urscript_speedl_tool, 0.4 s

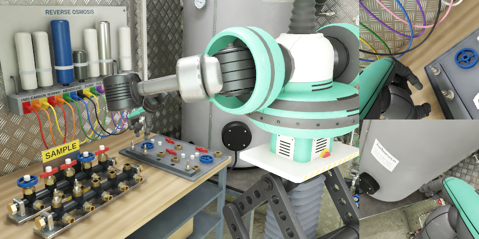R 449 111 1272, 0 100 -1, -13 1 99, 96, tips 15 -12 123, 21 106 124, 4 106 125, -13 107 122, -28 104 102. L -144 484 1223, -1 100 -2, 80 0 -60, 14, tips 15 -27 125, 15 -68 126, 7 -43 74, -10 -40 66, -21 -39 60. Base. Camera 597, 0 32 95, 100 -1 0

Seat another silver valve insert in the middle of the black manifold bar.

speedl(in_tool([0.000, 0.000, 0.000, 0.00, 0.00, 0.00]), a=5) # right
rq_move(0) # right
set_thumb([0.000, 0.000, 0.000]) # right
set_index([0.000, 0.000, 0.000]) # right
set_middle([0.000, 0.000, 0.000]) # right
set_ring([0.000, 0.000, 0.000]) # right
set_little([0.000, 0.000, 0.000]) # right
speedl(in_tool([0.045, -0.012, 0.049, -0.02, 0.01, 0.01]), a=5) # left
rq_move(219) # left
set_thumb([0.000, 0.000, 0.000]) # left
set_index([0.000, 0.000, 0.000]) # left
set_middle([0.000, 0.000, 0.000]) # left
set_ring([0.000, 0.000, 0.000]) # left
set_little([0.000, 0.000, 0.000]) # left
set_base([0.000, 0.000, 0.000])
